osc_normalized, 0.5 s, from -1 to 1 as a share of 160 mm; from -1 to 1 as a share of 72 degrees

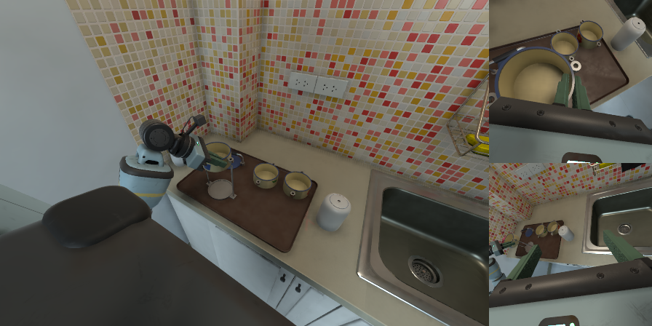R 362 -269 1271, 73 36 -58, 28 -93 -24, 110. L 467 333 1013, 60 -43 -68, -59 -81 -1, 8. Base. Head 32 42. Camera 145 45 1392, 63 40 -67, 53 -85 0

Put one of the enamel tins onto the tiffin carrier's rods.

[0.000, 0.000, 0.000, 0.000, 0.000, 0.000, -1.00, 0.002, -0.002, -0.250, 0.000, 0.000, 0.000, 0.99, 0.000, 0.000, 0.000, 0.000, 0.000]
